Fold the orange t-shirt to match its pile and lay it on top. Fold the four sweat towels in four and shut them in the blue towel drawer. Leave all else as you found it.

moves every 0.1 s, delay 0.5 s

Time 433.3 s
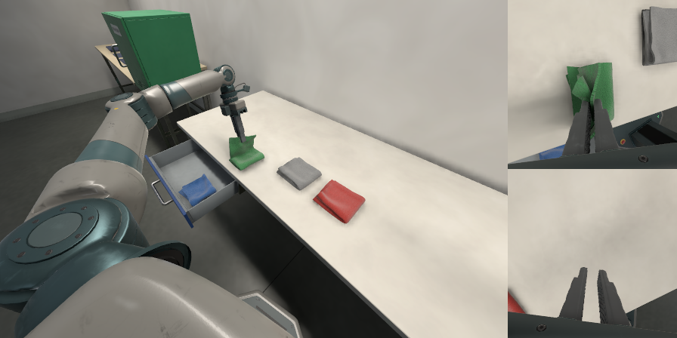C546 R647595277500600500506500400018e655523192 L488618405524594474563465431007e410562364 E532546

L524498473
L520498476502500501500
L516499480
L510499487
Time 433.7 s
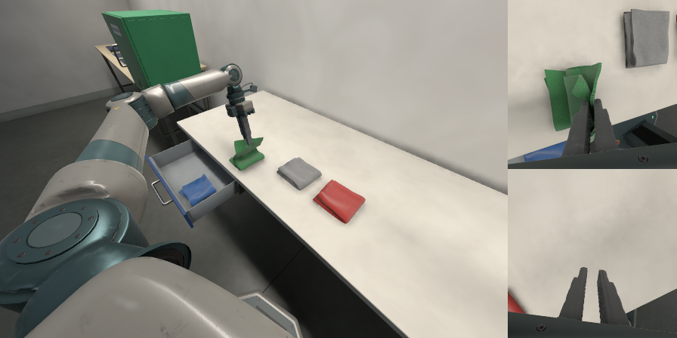C546 R647595277500600500506500400018e655523192 L496617397523594475563466430007e411562364 E532546

hold
hold
hold
hold
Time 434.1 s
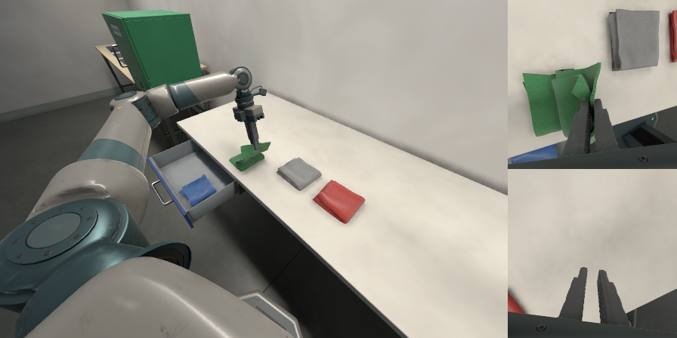C546 R647596277500600500506500400018e655523192 L503617389521595477564469430007e413562365 E532546

hold
hold
hold
hold
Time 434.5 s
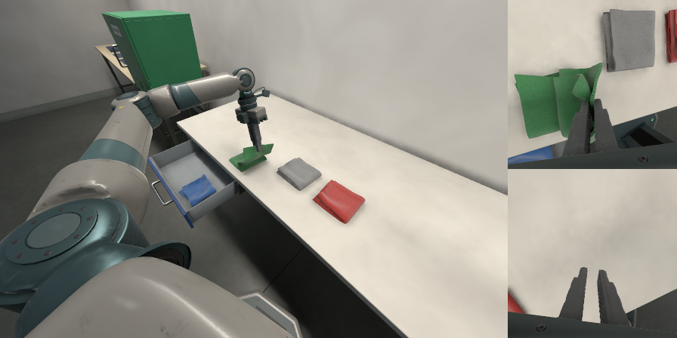C546 R647596277500600500506500400018e655523192 L504617388521595477564469430007e414562365 E532546

hold
L502497496501500501500
L505494492503500503500
L509491488505500505500
L511489485507500506500
L513489483508500507500
L514491481509500508500
L516493480510500509500
L516496480510500510500
